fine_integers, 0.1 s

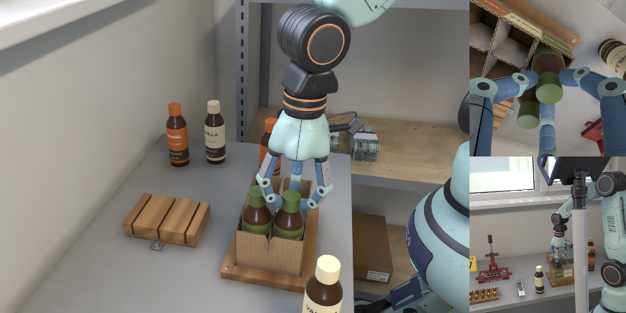R 322 145 1014, 2 3 -100, 8 100 3, 32, tips 0 -22 146, 20 11 146, -23 13 146. Base. Camera 336 640 1399, 14 -83 -54, -99 -16 -1
32216,14507,101357,1178,31162,465,3163,0,-2184,14603,2029,1125,14586,-2309,1283,14635,0,0,0

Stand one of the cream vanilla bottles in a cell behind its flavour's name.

32215,14506,101557,1179,31162,464,3631,0,-2683,14603,2329,1325,14586,-2609,1483,14635,-6,-4,0
